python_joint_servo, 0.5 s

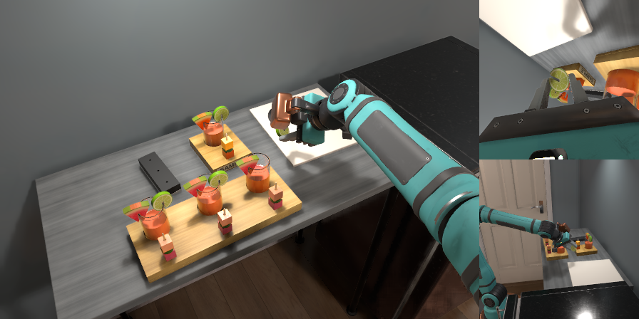R joints 8 -18 120 42 45 -106, 607 32 991, 63 39 -67, -78 35 -52, 37. Base. Camera -83 330 1625, 69 -18 -70, -29 -96 -5
arm.servo_j([0.134, -0.307, 2.102, 0.725, 0.783, -1.851])
arm.gripper.move(0.037)
base.move(0.000, 0.000, 0.000)

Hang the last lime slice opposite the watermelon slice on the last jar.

arm.servo_j([0.098, -0.451, 2.301, 1.368, 0.553, -1.349])
arm.gripper.move(0.036)
